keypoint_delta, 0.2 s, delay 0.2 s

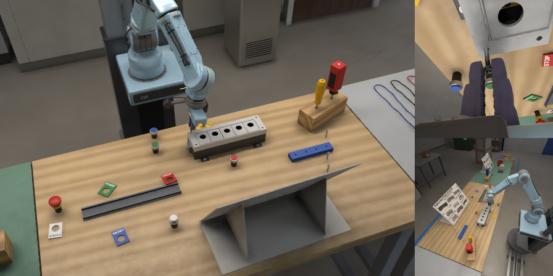R -72 1067 1144, -16 99 -7, 31 -2 -95, 8. Base. Camera 1170, -1 70 71, 100 2 0

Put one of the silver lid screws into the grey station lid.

R500503500502500492497500507
